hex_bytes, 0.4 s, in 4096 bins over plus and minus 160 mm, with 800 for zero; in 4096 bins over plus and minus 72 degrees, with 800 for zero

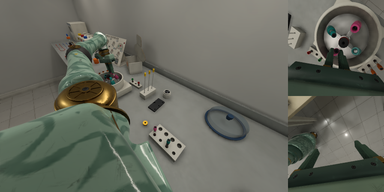R 389 331 -649, 0 100 0, 43 0 -91, 110. L -247 362 657, 17 97 -17, -89 22 41, 15. Base. Head 65 43. Camera 528, 0 68 73, 100 0 0

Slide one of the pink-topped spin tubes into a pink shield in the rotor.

80080080080080080000078E7F88C7800800800E7F800800800800800
